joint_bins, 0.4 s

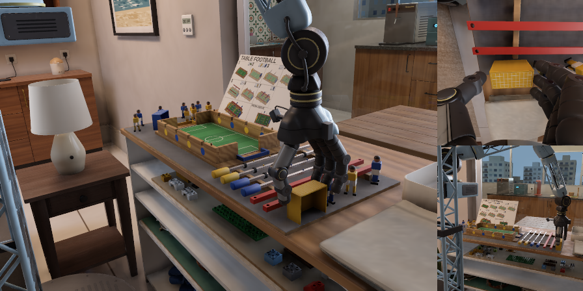R joints 57 64 7 88 -8 26 -47, 534 -565 80, 4 0 -100, 100 1 4, 89, tips 0 -58 176, 30 54 178, 0 55 178, -30 54 178. Torso joints 733. Base. Camera 53 -1098 420, 44 84 -32, 88 -48 -6

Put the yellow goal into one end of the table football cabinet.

128 128 128 128 128 128 128 105 128 133 128 128 122 128 128 125 128 128 122 128 128 128 128 128
